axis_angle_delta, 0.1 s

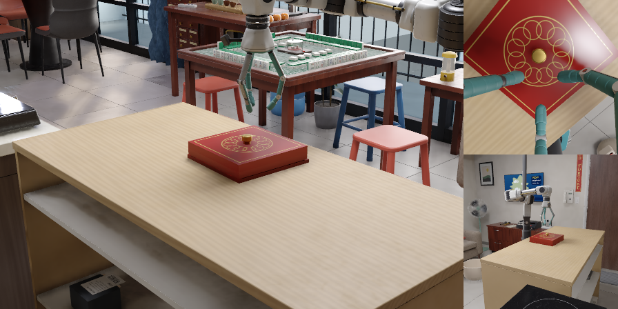R 147 -699 152, -1 -1 -100, -92 40 0, 49, tips 0 -31 199, 27 16 199, -27 16 200. Base. Camera 1822 -317 652, -91 -25 -35, -26 97 -1

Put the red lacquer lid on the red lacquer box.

position: -0.6 2.1 2.4; rotation: 0.77 0.61 0.18 0.3; gripper: 4.9; thumb: 0.0 0.0 0.0; index: -0.1 0.0 0.0; middle: 0.1 0.0 0.0
base: 0.0 0.0 0.0
